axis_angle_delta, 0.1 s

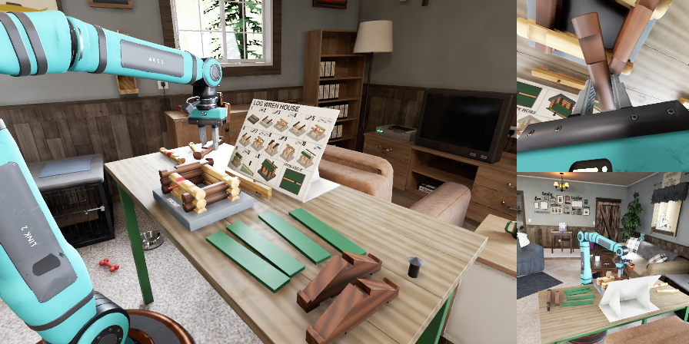R 503 153 158, 0 1 -100, -56 83 1, 28. Camera 77 -614 405, 59 72 -37, 77 -64 -2

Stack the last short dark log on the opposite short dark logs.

position: -2.5 -4.2 -0.2; rotation: -0.03 0.02 -1.00 11.0; gripper: 2.5
